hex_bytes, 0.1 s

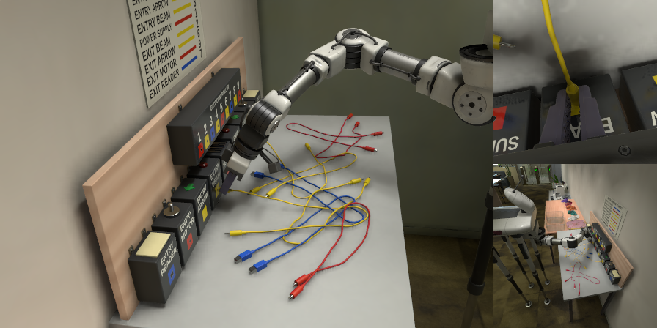R -99 588 995, -49 87 11, -22 0 -98, 11. Base. Camera 643, -4 47 88, 100 8 0

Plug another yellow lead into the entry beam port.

7EA7FF80E800800800FFF800800800
